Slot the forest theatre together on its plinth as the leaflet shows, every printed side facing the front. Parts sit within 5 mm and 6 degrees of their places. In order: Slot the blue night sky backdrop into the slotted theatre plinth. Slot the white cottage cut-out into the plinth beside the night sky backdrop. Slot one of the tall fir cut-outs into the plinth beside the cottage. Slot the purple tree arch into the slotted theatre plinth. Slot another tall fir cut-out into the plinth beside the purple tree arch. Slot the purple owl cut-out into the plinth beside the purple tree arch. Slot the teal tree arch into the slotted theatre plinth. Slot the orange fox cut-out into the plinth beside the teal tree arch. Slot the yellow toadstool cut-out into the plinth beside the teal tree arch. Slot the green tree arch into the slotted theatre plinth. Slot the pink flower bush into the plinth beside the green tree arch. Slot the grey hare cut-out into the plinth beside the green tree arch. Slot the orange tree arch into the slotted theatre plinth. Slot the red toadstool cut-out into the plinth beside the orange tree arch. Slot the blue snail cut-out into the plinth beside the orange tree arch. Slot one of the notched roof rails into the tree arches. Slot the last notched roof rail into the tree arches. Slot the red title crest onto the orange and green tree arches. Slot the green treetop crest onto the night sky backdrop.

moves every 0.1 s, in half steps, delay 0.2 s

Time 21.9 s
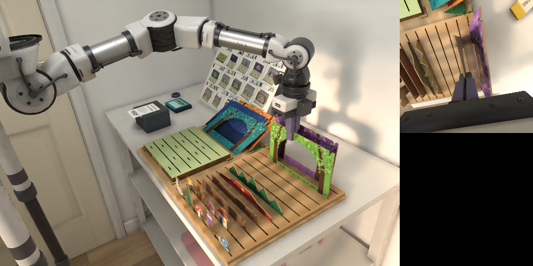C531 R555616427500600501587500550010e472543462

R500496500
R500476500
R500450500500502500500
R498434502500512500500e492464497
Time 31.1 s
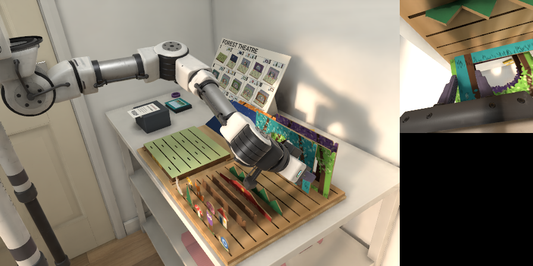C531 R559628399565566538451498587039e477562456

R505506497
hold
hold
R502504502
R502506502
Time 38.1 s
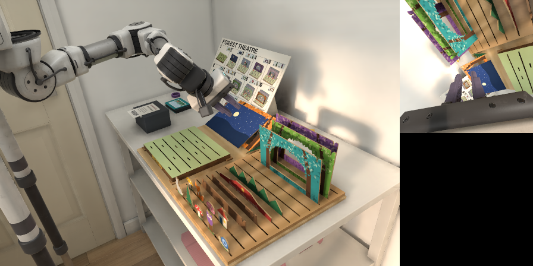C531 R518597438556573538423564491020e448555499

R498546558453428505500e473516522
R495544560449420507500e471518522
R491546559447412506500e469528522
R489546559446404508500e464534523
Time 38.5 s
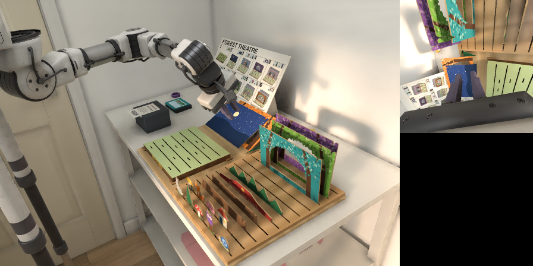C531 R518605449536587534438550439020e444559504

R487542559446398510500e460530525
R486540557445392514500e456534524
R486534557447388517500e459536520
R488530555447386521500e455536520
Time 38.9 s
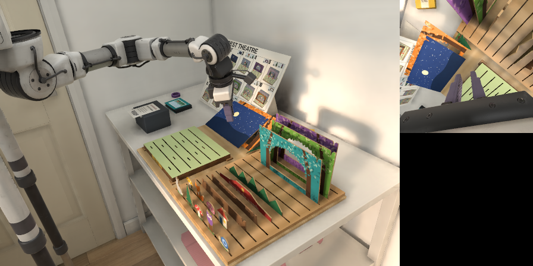C531 R516615461513598513493514401020e436566509

R490524555446384524500e455536518
R492518555445384528500e453538515
R494512558445386532500e454536513
R495508562444388536500e454534512
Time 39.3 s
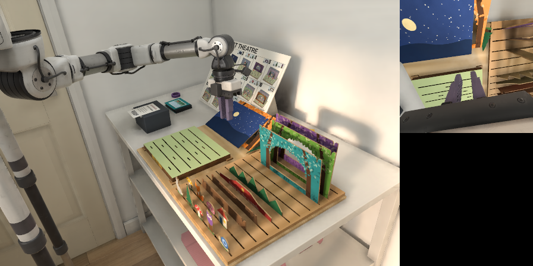C531 R514621473500598479569485430020e427573513

R496504566444394538500e454534510
R498502570444400540500e457536506
R497498574444406540500e457534504
R495496576442414540500e459526504
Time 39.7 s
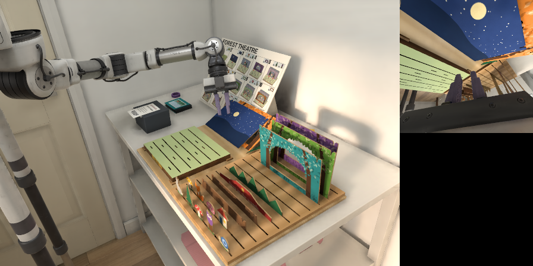C531 R513623486508583444600496508020e417581515

R493496578442422536500
R491496576444430534500
R489496573449438531500
R490498571452446527500e472518500
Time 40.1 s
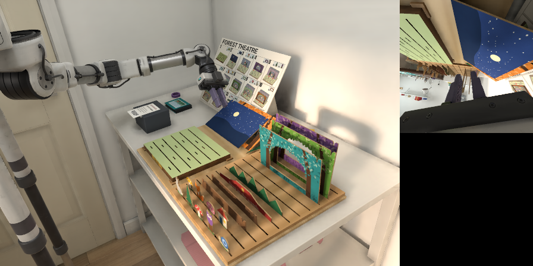C531 R512623502529560426572537559020e408587516

R489498565456454524500e478512501
R486500557461462521500e480512499
R487500545467470515500
R489500537476478511500
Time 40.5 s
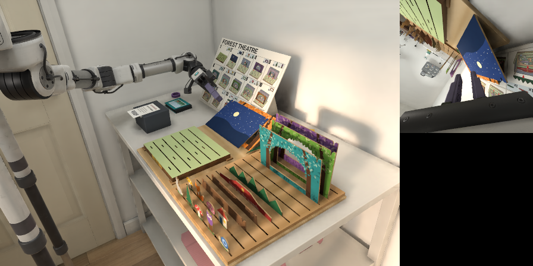C531 R510622516549542424535571561020e402591516

R494500525483486506500
R496500514492492503500
hold
hold
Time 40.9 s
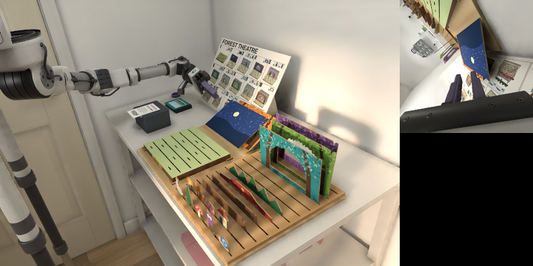C531 R508622525559532426518584551020e400594515

R500500500500500500500
hold
R502506500
R506524501
R508542503500502498500
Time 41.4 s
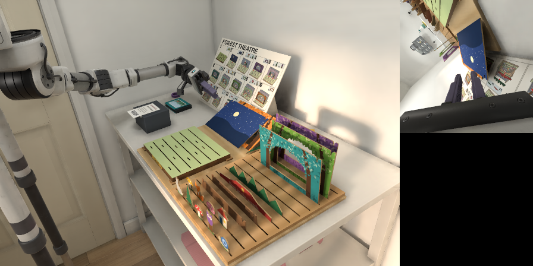C531 R508622525560532427517585550020e399594515

R510552503
R512552504500502498500
R512546502
R511536495
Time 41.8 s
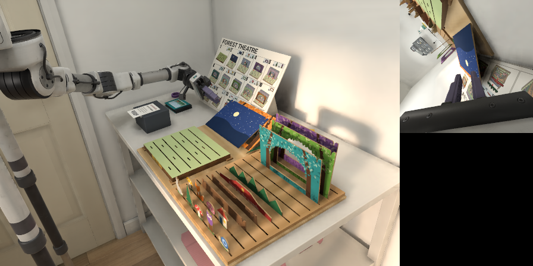C531 R509629526560531426518585550020e404596513

R512524490
R512514484
R511504481
R511500481e492502503
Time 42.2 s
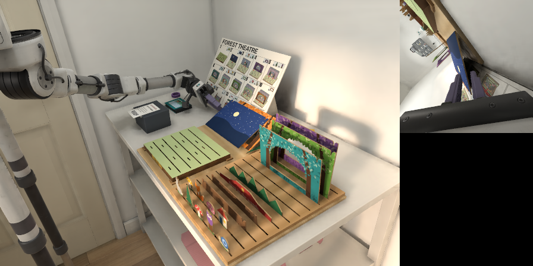C531 R512637525559531426519585550020e409598511

R510500483500500498500e493500503
R510500483e496502499
R509500483500500500500
R508500485
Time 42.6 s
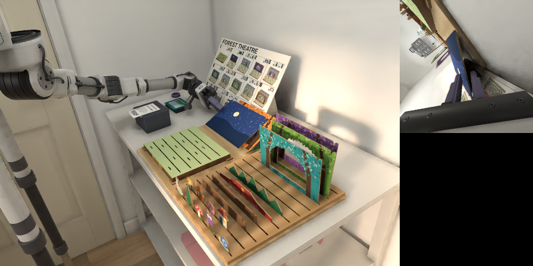C531 R514638521559531426519584550020e408599511

hold
hold
R500500500500500500497
hold
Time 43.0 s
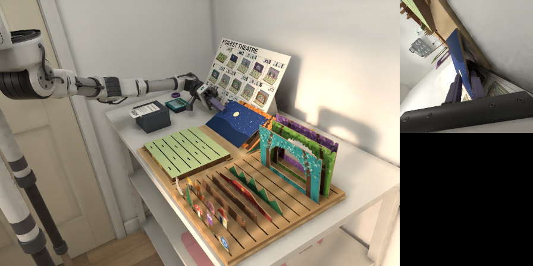C531 R515638518559531426519584550020e408600511

hold
hold
R500500500500500500497
hold
R500500500500500500497
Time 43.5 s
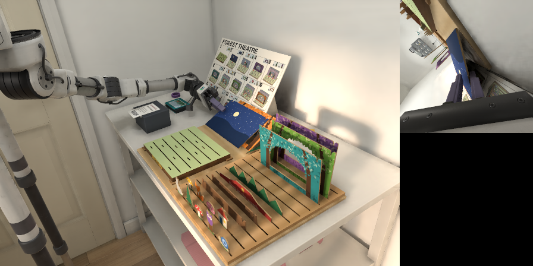C531 R515638518559531426519584550014e408600511

hold
R500500500500500500497
hold
hold
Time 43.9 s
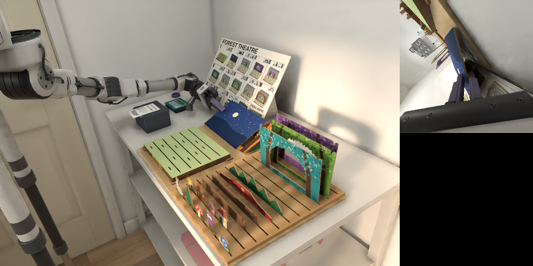C531 R515638518559531426519585550011e408600511

R496490497
R489474492
R484460488
R480452483502500500497
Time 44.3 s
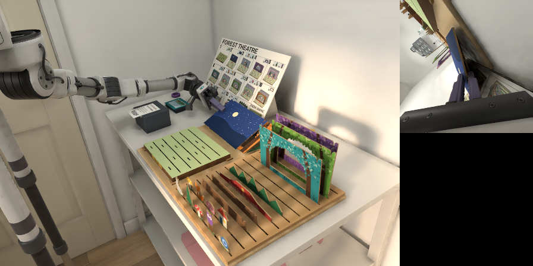C531 R515636517559530425519585549009e407600511

R483448479
R485448476
R488448482e468486512
R495450491e480480511
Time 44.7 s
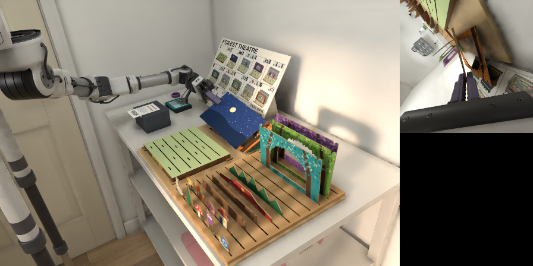C531 R511626514559530425519585550004e398599513

R500464498500500500497e489484506
R500484500
hold
R500500500500500498507
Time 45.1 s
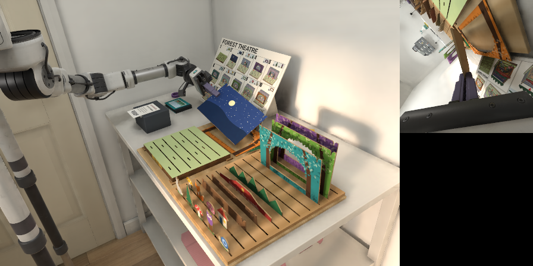C531 R510618512559531426519585550003e394596515

hold
R500498500500500500490
R497488490
R494476475500502498500
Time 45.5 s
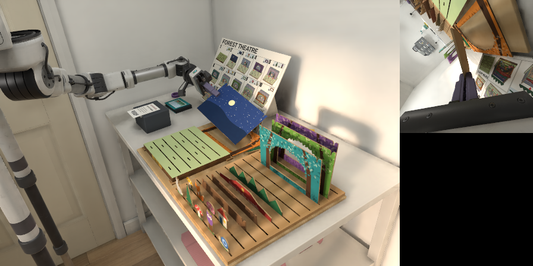C531 R510617512560531426519584550002e393596515

R487462452504506488500
R482450429507510477500
R480446414509514467500
R481448406509516463500e470532482
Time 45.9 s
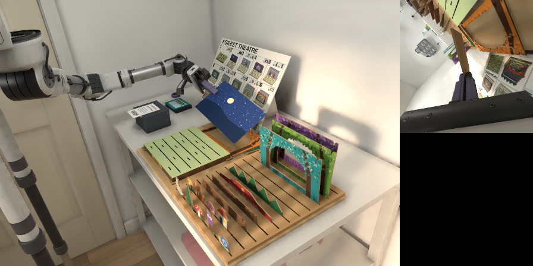C531 R508612505559529425525582551002e390597515

R488458401512516461500
R497470396512514461500
R507486394510514461500
R519502396510512461500
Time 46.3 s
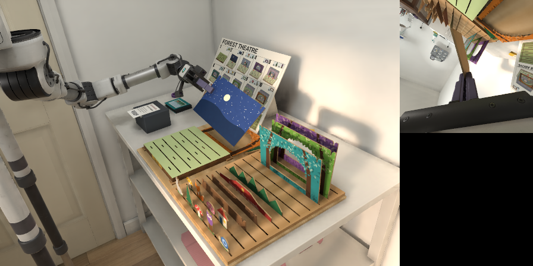C531 R505602485558520421550568554002e384603511

R529518399510512459500e530554462
R538526404510510459500
R545532410510508461500
R553534415510508461500
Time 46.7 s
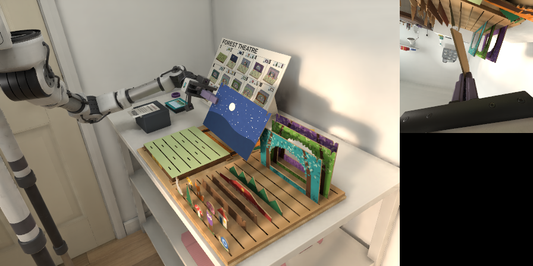C531 R509603463555509417572546552002e387615503

R558538420510508459500
R562540424510506459500
R561542428507502463500e559526454
R558542434506502471500
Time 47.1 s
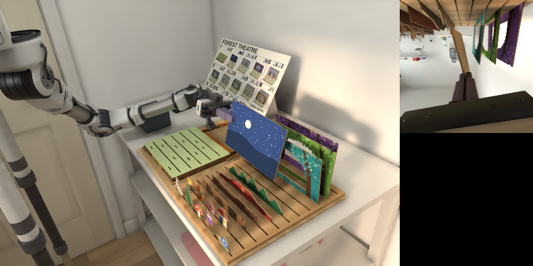C531 R520610445551500414585519550002e399625493

R548536446505500482500
R536530463
R519518483
R507508495
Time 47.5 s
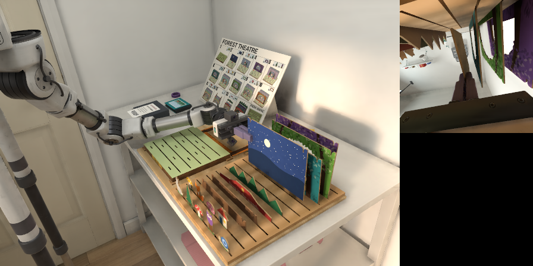C531 R531618432549494413587501549002e411629485

hold
hold
hold
R500498500e499486518
Re500468540
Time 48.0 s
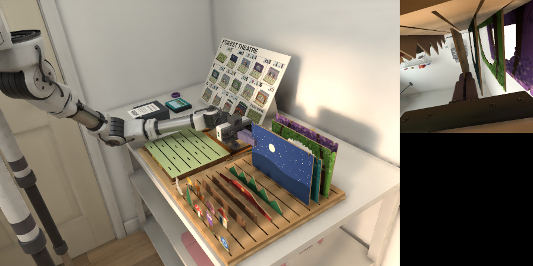C531 R532620430549494413587501549002e413629483

R500498500e502456553
Re504452553
Re507448550
R500498500e512446546
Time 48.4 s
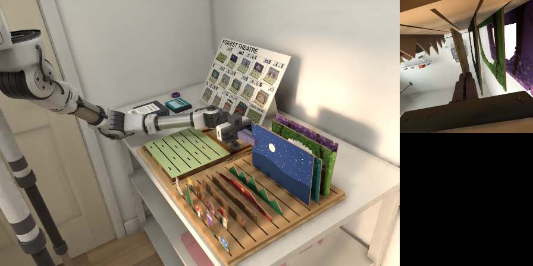C531 R532620430549494413587502549002e413624490

Re512446542
Re515448537
Re514456528
hold
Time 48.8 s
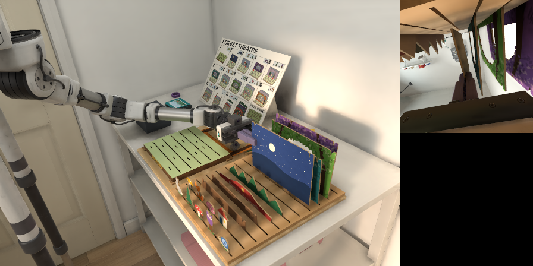C531 R532620430549495413587502549002e415613500

hold
hold
R498502500498500498500
R498508500
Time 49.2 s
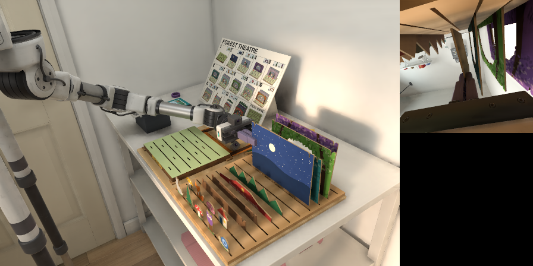C531 R532620430549495413587502549002e416607504

R498510502e495518489
R500508500e496518487
R500506500e498518488
R500506500e497516490
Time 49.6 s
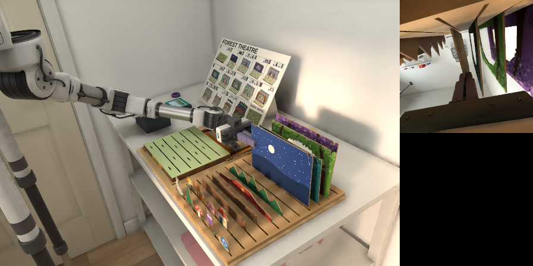C531 R532622431549494413587501549002e416609502

R500506500500500500500e497512492
R500504498502500500500e499508494
R501504496504500501500e501506496
Re501506496
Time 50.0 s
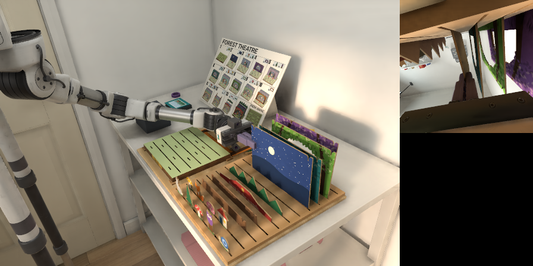C531 R532623431549494413587501549002e415612500

hold
R500500500500500502500
hold
hold
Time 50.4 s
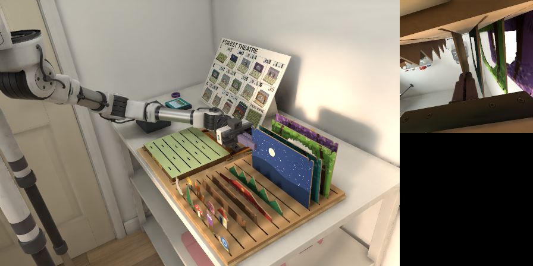C531 R532623430549496413587501549002e415613500

R500504500e499512492
R500510500500500500511e498518486
hold
hold
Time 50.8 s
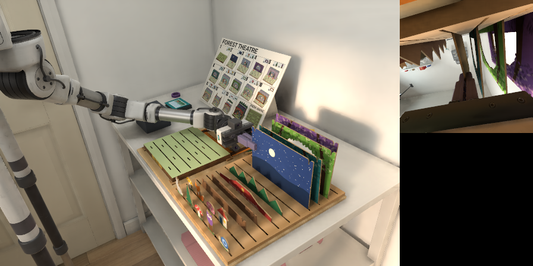C531 R532624430549496413587501549002e415613499

hold
hold
hold
R497500504
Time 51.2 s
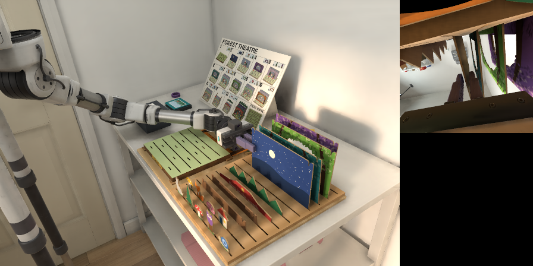C531 R532625430549496413587501549013e414615498

R487502520e484514496
R476502541500502498500e469526489
R470498552505502495500e465522493
R470492550514504490500e471504506
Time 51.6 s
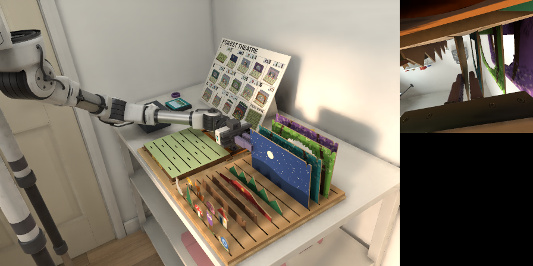C531 R531625433549496413587501549013e413616498

R474488539528508476500e488486516
R480488527540514461525e503474521
R485488522543518454500e511470522
R485488518543520452500
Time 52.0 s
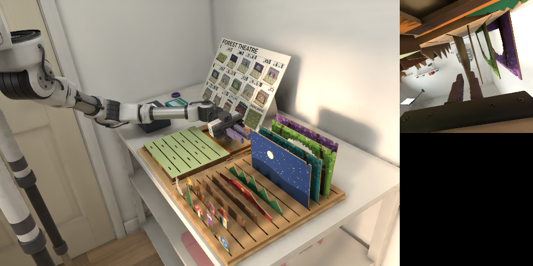C531 R525623442546502411588483545013e407617498

R486486516543522452500
R486484516541524451500
R487484518539526451500e520468517
R486486516537528451500e520466517
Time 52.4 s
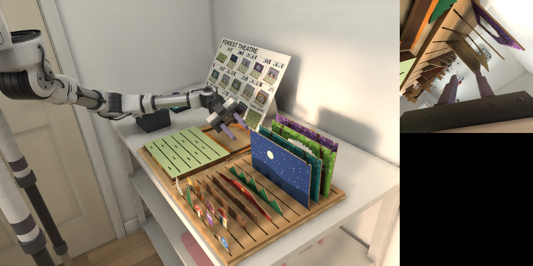C531 R522620446535516408579442520038e410612502

R486486516535532451500
R484486516533534452500
R483486518531534452500
R480488515529536452500e517472510
